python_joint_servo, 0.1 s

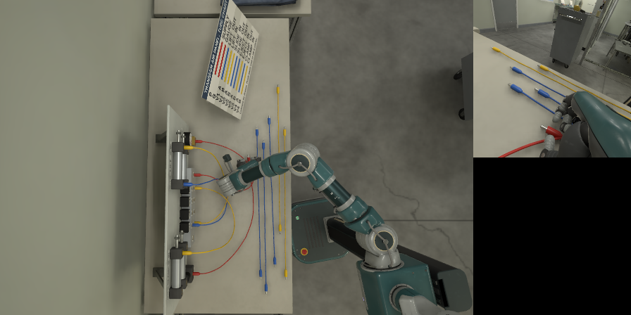R joints 90 62 -123 77 -94 100 22, 406 -516 19, 1 -41 -91, -100 -2 0, 12, tips 18 28 106, 17 66 108, 6 44 74, -10 40 66, -21 39 59. Torso joints 722. Camera 467 -437 1320, -1 -7 -100, -98 18 0
arm.servo_j([1.570, 1.076, -2.151, 1.339, -1.633, 1.738, 0.384])
arm.gripper.move(0.012)
arm.move_thumb(0.018, 0.028, 0.106)
arm.move_index(0.017, 0.066, 0.108)
arm.move_middle(0.006, 0.044, 0.074)
arm.move_ring(-0.010, 0.040, 0.066)
arm.move_little(-0.021, 0.039, 0.059)
torso.move(0.722)

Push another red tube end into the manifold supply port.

arm.servo_j([1.564, 1.078, -2.151, 1.350, -1.633, 1.733, 0.395])
arm.move_thumb(0.018, 0.027, 0.106)
arm.move_index(0.018, 0.067, 0.108)
